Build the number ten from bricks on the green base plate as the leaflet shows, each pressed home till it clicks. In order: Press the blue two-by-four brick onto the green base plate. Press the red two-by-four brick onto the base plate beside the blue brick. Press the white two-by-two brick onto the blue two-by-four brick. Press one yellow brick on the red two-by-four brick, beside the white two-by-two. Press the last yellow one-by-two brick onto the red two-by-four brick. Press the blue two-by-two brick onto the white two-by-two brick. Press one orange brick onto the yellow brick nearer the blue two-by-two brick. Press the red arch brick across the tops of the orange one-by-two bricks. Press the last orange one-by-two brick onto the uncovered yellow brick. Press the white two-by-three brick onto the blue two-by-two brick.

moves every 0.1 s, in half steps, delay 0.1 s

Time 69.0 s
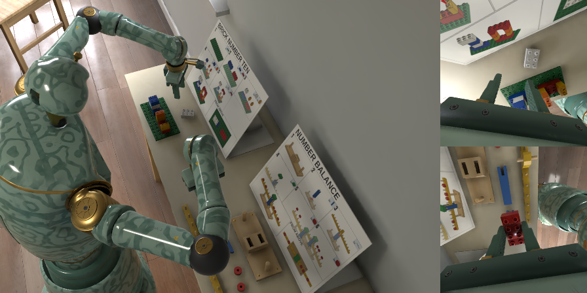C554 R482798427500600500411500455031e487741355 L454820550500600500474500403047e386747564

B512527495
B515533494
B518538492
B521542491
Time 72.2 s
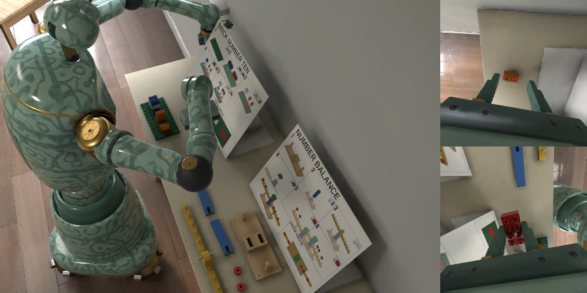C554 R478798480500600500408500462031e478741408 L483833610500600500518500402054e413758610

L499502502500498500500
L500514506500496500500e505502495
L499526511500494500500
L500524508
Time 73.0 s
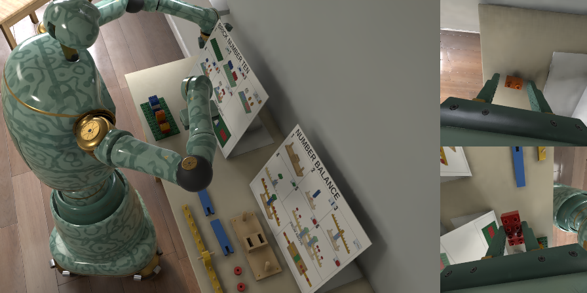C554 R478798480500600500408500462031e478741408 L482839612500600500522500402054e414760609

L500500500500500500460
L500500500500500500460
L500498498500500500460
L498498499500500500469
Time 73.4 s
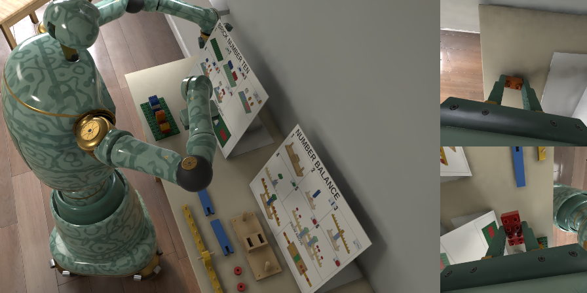C554 R478798480500600500408500462031e478741408 L483839612500600500522500402031e414760609

hold
hold
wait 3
L497466505500504500500
L489440513500510500500
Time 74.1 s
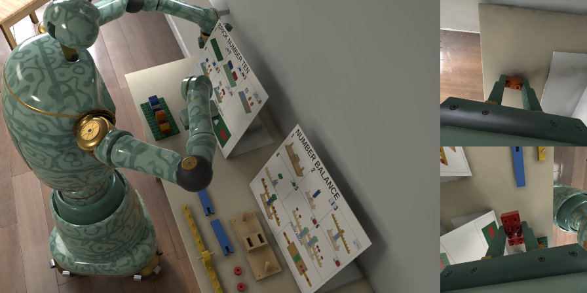C554 R478798480500600500408500462031e478741408 L482839612500600500522500402031e414760609

L459452527500522500500
L432480533499530502500
L426484494498534500500
L432474443498536500500
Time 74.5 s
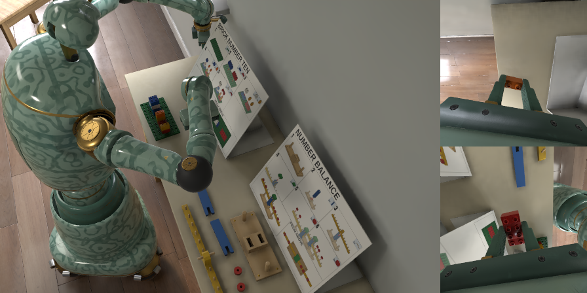C554 R478798480500600500408500462031e478741408 L474830617500600501507501400031e405754617

L437466415500536502500e460462522
L444464407499534502500e476460510
L448466406499534502500e486468503
L451464403499536502500
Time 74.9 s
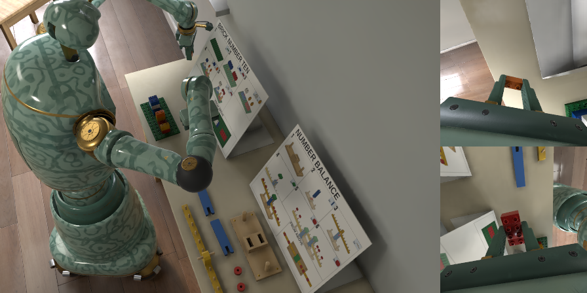C554 R478798480500600500408500462031e478741408 L461823602501600501480501402031e395747623

L453464403499536502500
L455464402499534502500
L456466400498534500500
L458470397498536500500
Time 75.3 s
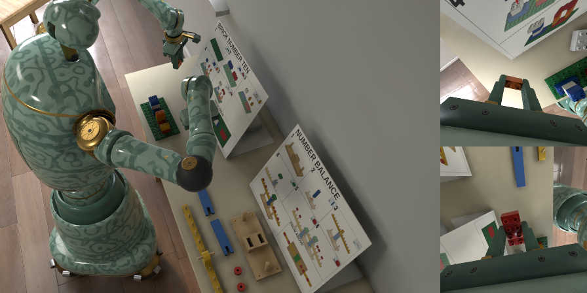C554 R478798480500600500408500462031e478741408 L450816581501600501455501411031e395741622

L459472395499536502500
L463474394499534502500
L468482390498536500500
L474488389498536500500
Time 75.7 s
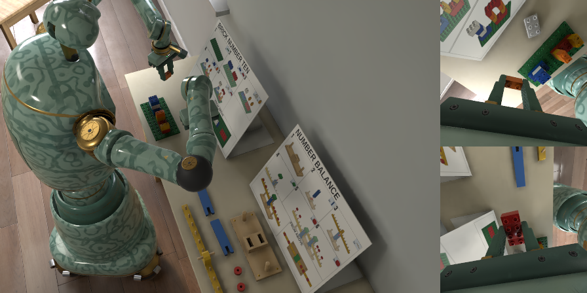C554 R478798480500600500408500462031e478741408 L442810559500600500433500425031e402735616

L484498388500536500500
L497510387500534500500
L507526389498534500500
L512538398498534500500
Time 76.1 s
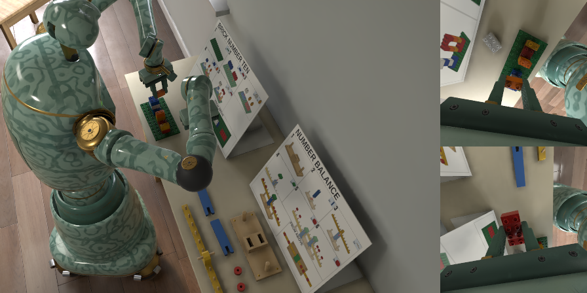C554 R478798480500600500408500462031e478741408 L438809539500600501418501443031e417733601

L510550425498522499500
L507554453498510499500
L503536479
hold
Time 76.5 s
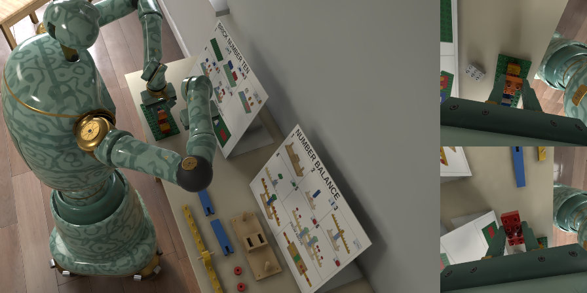C554 R478798480500600500408500462031e478741408 L441820520500600500408500461031e428742586

hold
hold
L500512502
L503524503500498500500
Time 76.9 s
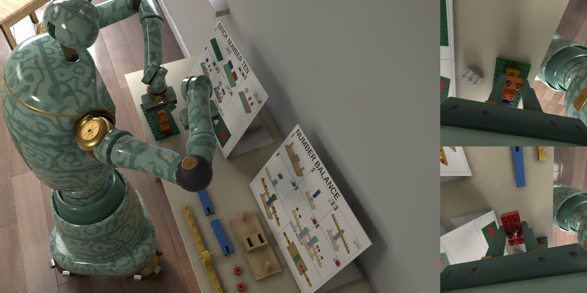C554 R478798480500600500408500462031e478741408 L441821519500600500408500461031e429743586

L503522503
L500514500
L498510499
L498508500
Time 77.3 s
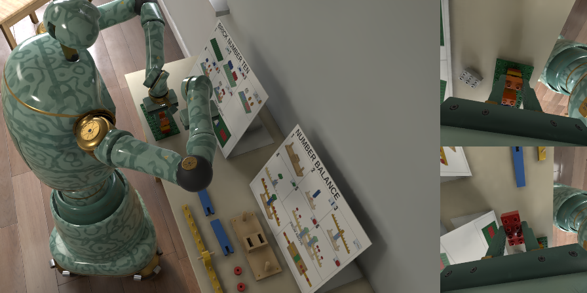C554 R478798480500600500408500462031e478741408 L441826519500600500408500460031e429746586

hold
L500502500
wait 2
L500498500
L500496500
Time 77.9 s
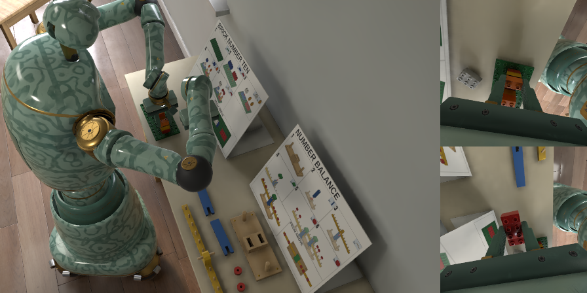C554 R478798480500600500408500462031e478741408 L441827519500600500408500460031e429747586

hold
hold
L498500500
L498506500
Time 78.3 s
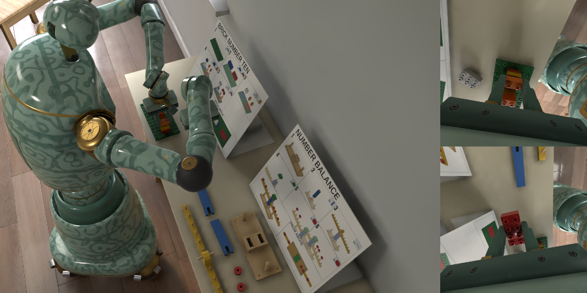C554 R478798480500600500408500462031e478741408 L441826519500600500408500460031e429747586

L500512500
L500512500
L500510500
hold
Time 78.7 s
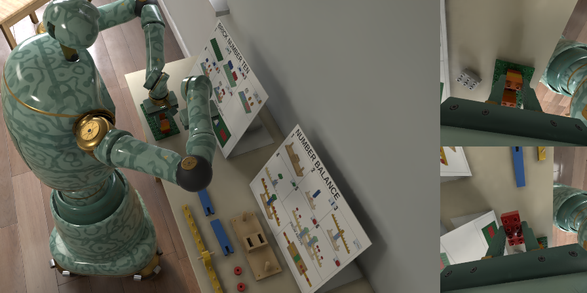C554 R478798480500600500408500462031e478741408 L441828519500600500408500460031e429748586

hold
L498504500
L500500500500500500517
hold
hold
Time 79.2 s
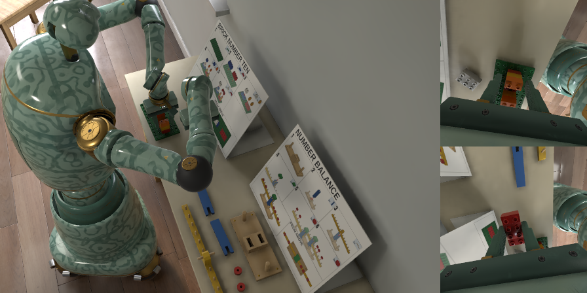C554 R478798480500600500408500462031e478741408 L442828520500600500408500460048e429748586

hold
L498494500500498500507
L500472500500494500500
L505448505500484500500
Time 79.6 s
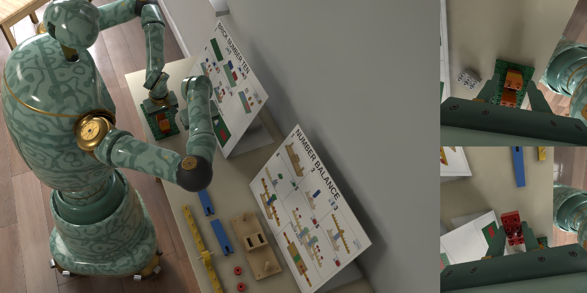C554 R478798480500600500408500462031e478741408 L441827520500600500409500459055e429748586

L528450520500462500500
L552466536500442500500
L560494549500434500500
L558518558500432500500
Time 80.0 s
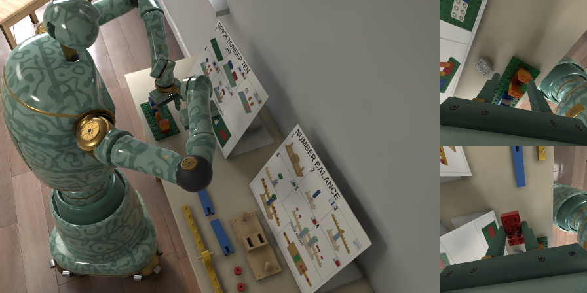C554 R478798480500600500408500462031e478741408 L449818525500600500427500432055e427739588

L550538560500432500500
L541552556500432500500
L528556538500440498500
L514554521500452498500
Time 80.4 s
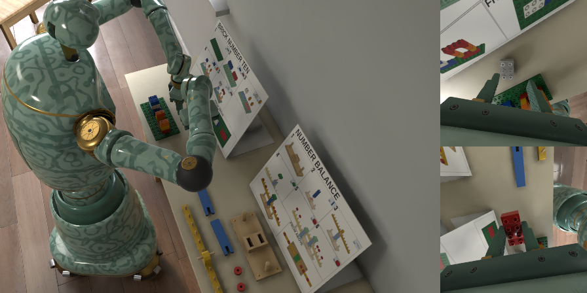C554 R478798480500600500408500462031e478741408 L460827537499600500470500405055e425742592

L504532509500474498500
L500510502
hold
hold
L500498498500500500500
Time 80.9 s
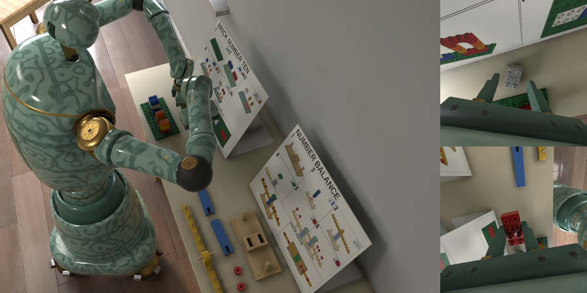C554 R478798480500600500408500462031e478741408 L461833539500600500487500401055e426746593

hold
L500506502
L501520504500498500500
L501526504500496500500
L499520502
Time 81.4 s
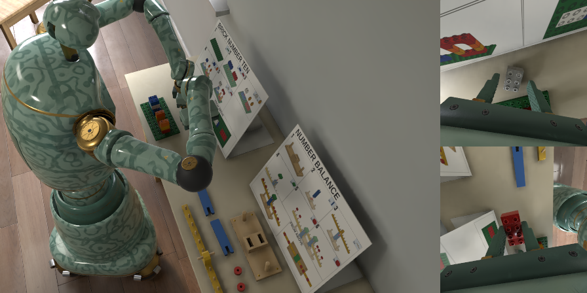C554 R478798480500600500408500462031e478741408 L461836539500600500488500401055e426747592

L498512500
hold
hold
L498500500500500500460
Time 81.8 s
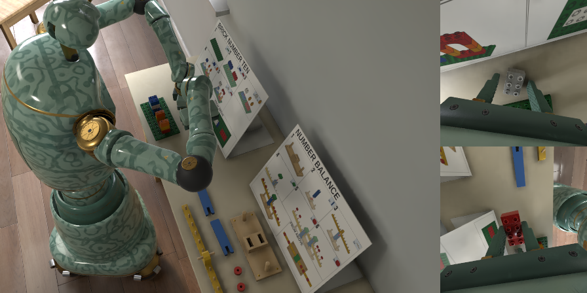C554 R478798480500600500408500462031e478741408 L461838539500600500489500401055e426749592

L498500500500500500460
L500498500500500500466
hold
hold
L498500499
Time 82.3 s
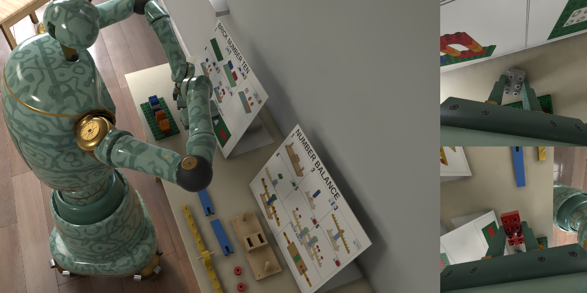C554 R478798480500600500408500462031e478741408 L461838540500600500489500401030e426749592

hold
hold
hold
L498468500502508500500
L492438502502518500500
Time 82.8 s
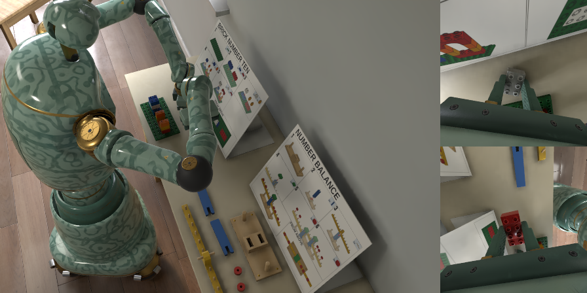C554 R478798480500600500408500462031e478741408 L461838539500600500489500401030e426749592

L469428510500538500500
L445430518500560500500
L425440523500570502500
L416448525500572502500
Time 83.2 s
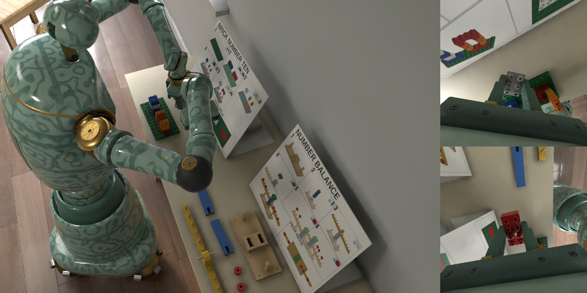C554 R478798480500600500408500462031e478741408 L457826541501600500467500406030e421740598

L412456526500570502500
L412468526502568501500
L425490523502562501500
L448510515500550502500
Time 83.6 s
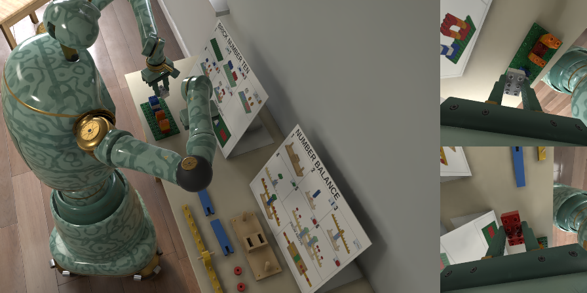C554 R478798480500600500408500462031e478741408 L436815547501600500420501440030e410736610

L473512507500528502500
L490504502500510502500
hold
hold
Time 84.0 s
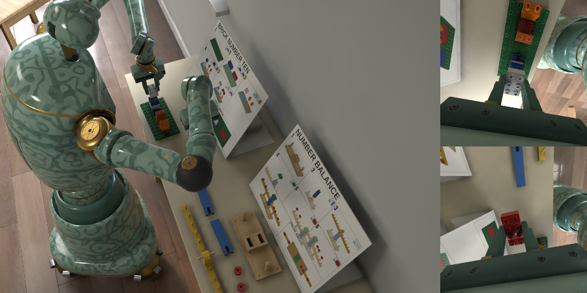C554 R478798480500600500408500462031e478741408 L429816549500600500408500461030e406739614

L498512499e504518501
L495524497
L495522497500498500500
L497514497
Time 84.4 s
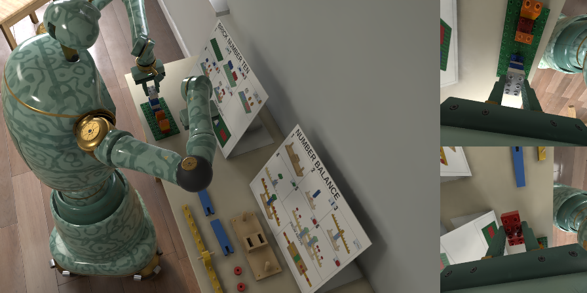C554 R478798480500600500408500462031e478741408 L429819549500600500408500461030e407742614

L498510499
L498510500
hold
hold
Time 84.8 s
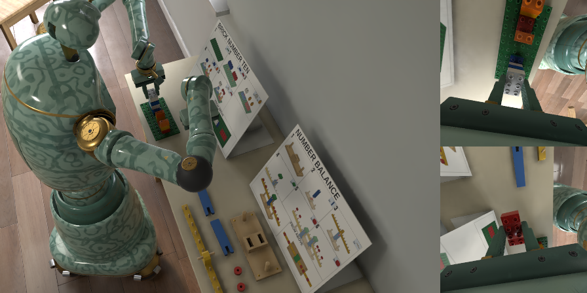C554 R478798480500600500408500462031e478741408 L429822549500600500408500461030e408744614

L500506500
L500510500
L500514500
L500516500
hold
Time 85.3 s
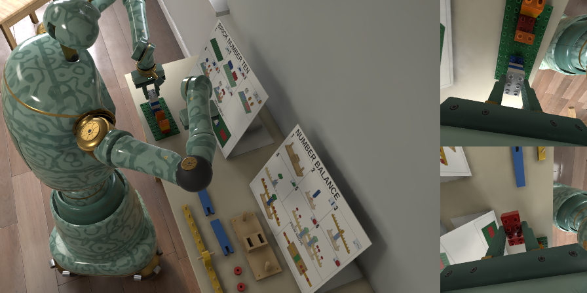C554 R478798480500600500408500462031e478741408 L429822549500600500408500461030e408744614

hold
hold
L500508500
L498502500502498500517
hold
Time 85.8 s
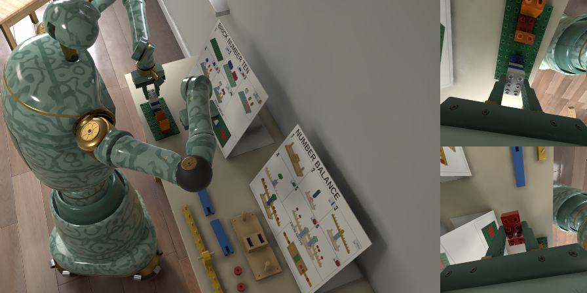C554 R477798480500600500408500462031e478741408 L429823549500600500408500461030e408744614

L500500500500500500500
hold
L500492500
L500470500500496500500
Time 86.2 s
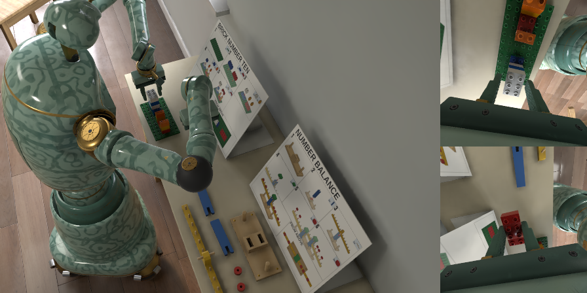C554 R478798480500600500408500462031e478741408 L429823549500600500408500460047e408744614

R497500503 L503450505500488500500
R477502524 L513452519500478500500
R456504548 L525470533500470500500
R443508568 L532488544500468500500
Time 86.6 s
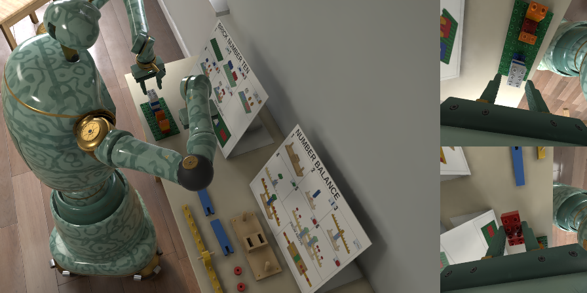C554 R476798482500600500408500462031e479741410 L430815550500600500412500452047e405738615

R433512579 L536500547500466500500
R428518582 L536506547500466500500
R427522580 L534510547500466500500
R430528582 L534512547502466500500
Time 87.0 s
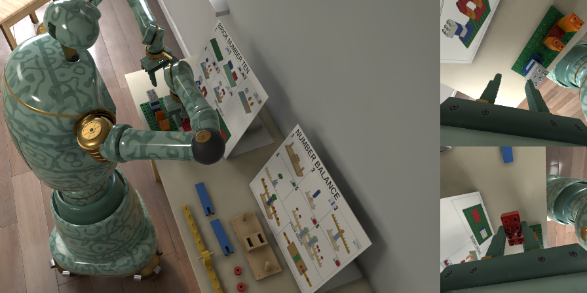C554 R462801498501600499408500462031e486740431 L438814560500600500427500432047e400737618

R431532579 L534514545502466500500
R433538577 L533516543500466498500
R436544574 L533518543500466498500
R449548560502498501500 L532518544502468500500
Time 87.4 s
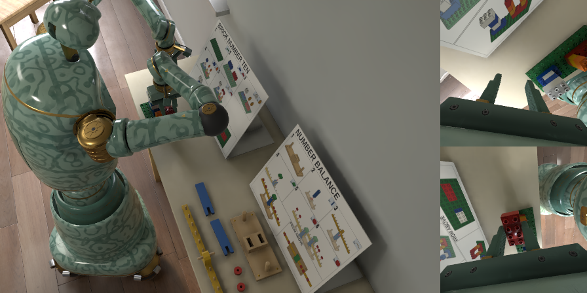C554 R449807513501600499408500462031e488745457 L444816569499600500445500417047e398739620

R465546540 L528518538502472500500
R482530519 L517510520500482498500
L506502507
R500500500
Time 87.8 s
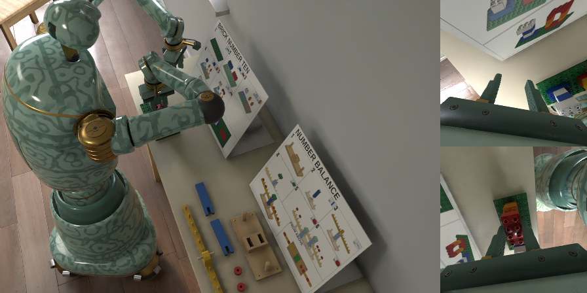C554 R439817525500600500408500461031e485751470 L451821578500600499466499406047e398742620

L500498498502500500500
hold
hold
hold
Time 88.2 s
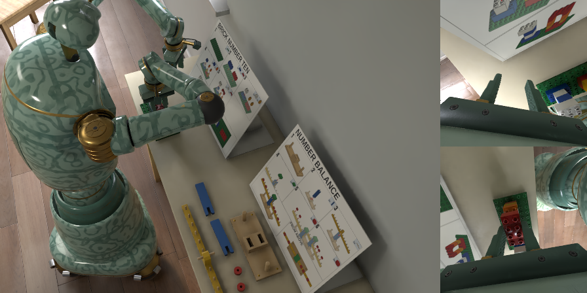C554 R439817525500600500408500461031e485752470 L451821578500600500466500406047e399741620

hold
hold
L501500498
hold
L500498500
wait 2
R501512498500502500500
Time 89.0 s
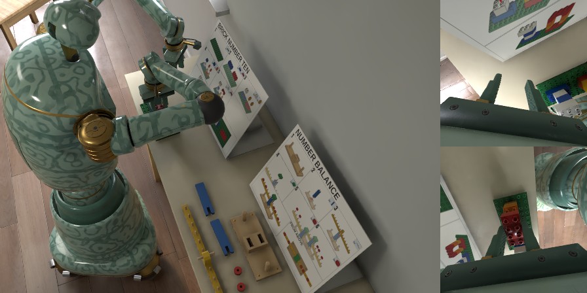C554 R440817525500600500408500461031e485752470 L452821578500600500466500406047e399741620

R503522495
R501520496
R500514498
R498512499
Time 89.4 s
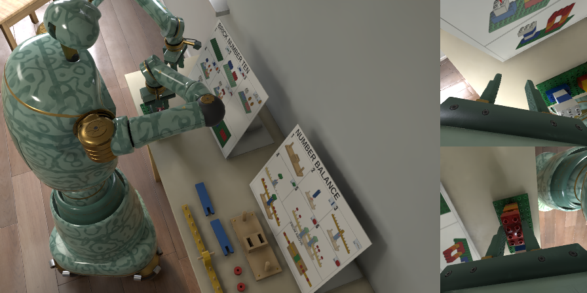C554 R440820524500600500408500462031e486754469 L452821578500600500466500406047e399741620

R498510499
hold
R500502500
hold
hold
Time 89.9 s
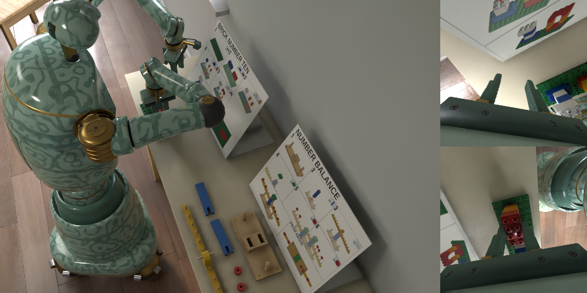C554 R440822524500600500408500461031e486755470 L452820578500600500466500406047e399741620

R500506500
R500510498
R500514498
R500516498
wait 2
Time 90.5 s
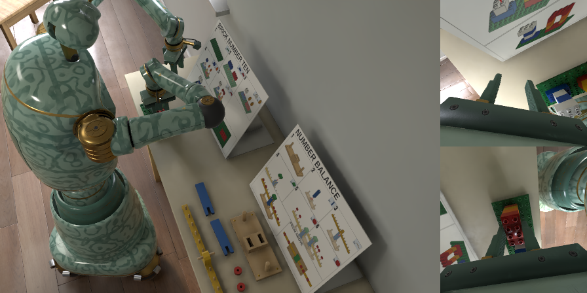C554 R440823524500600500408500461031e486755469 L452820578500600500466500406047e399741620

R500506498498502500500
R500502498498502500517
R498500499
hold
hold
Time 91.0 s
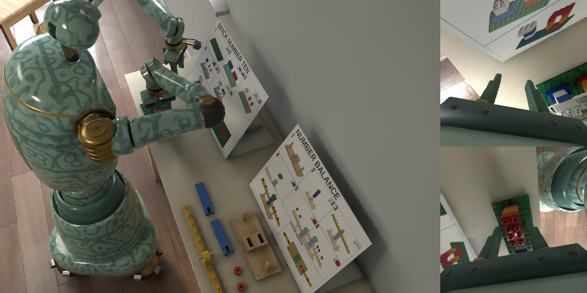C554 R440823524500600500407500462048e486756470 L452821578500600500466500406047e399741620

R500494500
R500468500
R500440498
R497416495
